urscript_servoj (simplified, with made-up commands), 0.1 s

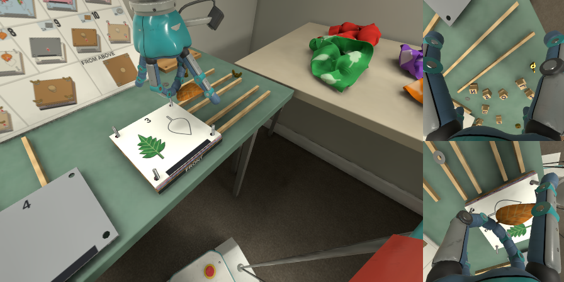R joints 57 31 -59 99 -114 99 124, 419 -117 888, -3 -3 -100, -60 80 0, 0, tips 0 -5 111, 85 0 118, 0 6 113, -84 0 118. L joints 74 90 -93 138 -101 65 -94, 295 343 929, 0 0 -100, -94 -35 0, 126, tips 0 86 115, 85 0 115, 0 -86 115, -86 0 115. Torso joints 487. Base. Head -30 50. Camera 143 -39 1075, 56 -32 -77, -50 -87 0
right: servoj([1.0020, 0.5436, -1.0251, 1.7231, -1.9917, 1.7342, 2.1724])
right: rq_move(255)
right: set_thumb([0.000, -0.005, 0.111])
right: set_index([0.085, 0.000, 0.118])
right: set_middle([0.000, 0.006, 0.113])
right: set_ring([-0.084, 0.000, 0.118])
left: servoj([1.2920, 1.5704, -1.6290, 2.4080, -1.7552, 1.1410, -1.6484])
left: rq_move(0)
left: set_thumb([0.000, 0.086, 0.115])
left: set_index([0.085, 0.000, 0.115])
left: set_middle([0.000, -0.086, 0.115])
left: set_ring([-0.086, 0.000, 0.115])
set_torso([0.487])
set_base([0.000, 0.000, 0.0000])
set_head([-0.5245, 0.8732])

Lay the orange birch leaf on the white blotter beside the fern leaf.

right: servoj([0.9746, 0.4700, -1.0146, 1.6426, -2.0548, 1.7254, 2.4441])
right: set_thumb([0.000, -0.001, 0.108])
right: set_index([0.088, 0.000, 0.115])
right: set_middle([0.000, 0.000, 0.108])
right: set_ring([-0.088, 0.000, 0.115])
left: set_thumb([0.000, 0.086, 0.114])
left: set_index([0.086, 0.000, 0.115])
left: set_ring([-0.085, 0.000, 0.115])
set_base([0.000, 0.000, -0.0002])
